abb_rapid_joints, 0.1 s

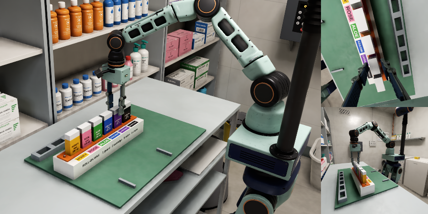R joints 9 46 36 82 -29 61 -56, 587 138 157, 0 0 -100, 100 -1 0, 41. Torso joints 435. Base. Camera -247 1242 847, 44 -78 -44, -85 -52 6
MoveAbsJ [9.0,46.3,36.3,81.9,-29.1,61.4,-56.4], vmax, fine, tool0;
g_MoveTo 40.9;
Set_torso [434.9];
Set_base [0.0,0.0,0.0];

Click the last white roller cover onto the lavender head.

MoveAbsJ [9.3,45.1,36.8,81.9,-28.5,62.5,-56.7], vmax, fine, tool0;
Set_base [0.0,0.2,0.0];
